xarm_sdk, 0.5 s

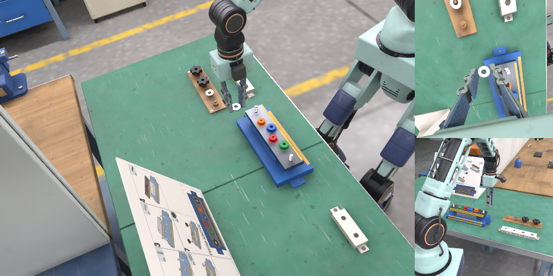R 522 -175 107, 0 -1 -100, -97 25 -1, 27. Camera 927 397 841, -28 -56 -78, -79 59 -13
arm.set_servo_cartesian([522.3, -175.3, 107.3, -179.7, -0.4, -104.3])
arm.set_gripper_position(165)

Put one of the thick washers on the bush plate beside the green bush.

arm.set_servo_cartesian([525.9, -49.5, 126.0, -180.0, -0.1, -104.2])
arm.set_gripper_position(3)
